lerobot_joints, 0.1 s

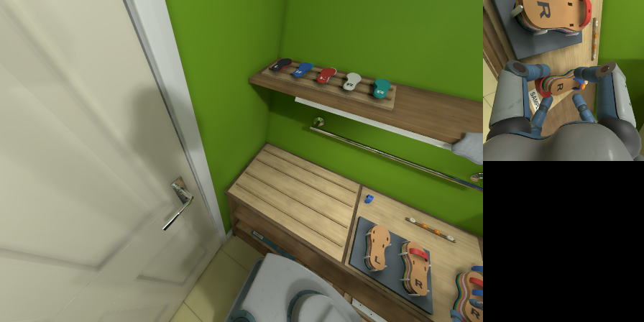R joints 108 -37 22 136 -44 1 -9, 334 -391 857, 73 0 -68, 41 -80 45, 65, tips 0 -45 157, 38 0 156, 0 39 156, -45 0 158. Torso joints 528. Base. Camera 4 206 1496, 53 35 -77, 55 -83 0
{"j1.pos": 108.4, "j2.pos": -37.2, "j3.pos": 22.4, "j4.pos": 136.1, "j5.pos": -44.0, "j6.pos": 1.4, "j7.pos": -9.1, "grip.pos": 41, "thumb_x.pos": 0.0, "thumb_y.pos": -45.3, "thumb_z.pos": 157.5, "index_x.pos": 38.5, "index_y.pos": 0.0, "index_z.pos": 156.4, "middle_x.pos": 0.0, "middle_y.pos": 39.1, "middle_z.pos": 156.3, "ring_x.pos": -44.6, "ring_y.pos": 0.0, "ring_z.pos": 157.6, "t1.pos": 528.3, "forward.pos": 0.0, "left.pos": 0.0, "turn_left.pos": 0.0}

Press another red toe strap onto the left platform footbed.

{"j1.pos": 109.0, "j2.pos": -37.2, "j3.pos": 22.1, "j4.pos": 136.2, "j5.pos": -44.0, "j6.pos": 2.2, "j7.pos": 8.4, "grip.pos": 39, "thumb_x.pos": 0.0, "thumb_y.pos": -41.6, "thumb_z.pos": 156.6, "index_x.pos": 39.5, "index_y.pos": 0.0, "index_z.pos": 156.4, "middle_x.pos": 0.0, "middle_y.pos": 40.1, "middle_z.pos": 156.2, "ring_x.pos": -39.6, "ring_y.pos": 1.0, "ring_z.pos": 156.6, "t1.pos": 528.6, "forward.pos": 0.0, "left.pos": 0.0, "turn_left.pos": 0.0}
